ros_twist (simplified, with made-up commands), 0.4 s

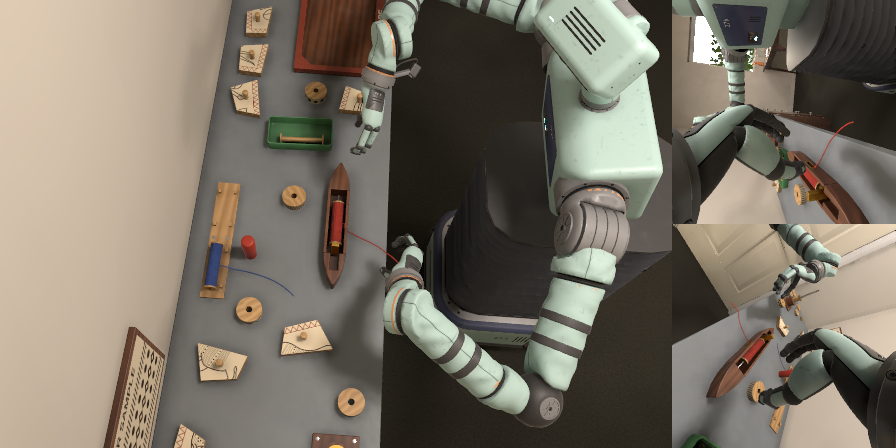R 514 21 175, 34 9 -94, -4 100 8, 55, tips 13 5 105, 17 73 105, 3 73 105. L 431 262 127, 41 -38 -83, 49 86 -15, 40, tips 12 -13 104, 17 -65 105, 3 -66 105. Base. Camera 550 690 1213, 0 -41 -91, -100 -7 4

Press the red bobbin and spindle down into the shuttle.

right_twist: {linear: {x: 0.000, y: 0.000, z: 0.000}, angular: {x: 0.00, y: 0.00, z: 0.00}}
right_gripper: {position: 0.055}
right_thumb: {thumb_x: 0.000, thumb_y: 0.000, thumb_z: 0.000}
right_index: {index_x: 0.000, index_y: 0.000, index_z: 0.000}
right_middle: {middle_x: 0.000, middle_y: 0.000, middle_z: 0.000}
left_twist: {linear: {x: 0.012, y: 0.012, z: 0.022}, angular: {x: 0.00, y: 0.00, z: 0.00}}
left_gripper: {position: 0.040}
left_thumb: {thumb_x: 0.000, thumb_y: 0.000, thumb_z: 0.000}
left_index: {index_x: 0.000, index_y: 0.000, index_z: 0.000}
left_middle: {middle_x: 0.000, middle_y: 0.000, middle_z: 0.000}
cmd_vel: {linear: {x: 0.000, y: 0.000}, angular: {z: 0.000}}
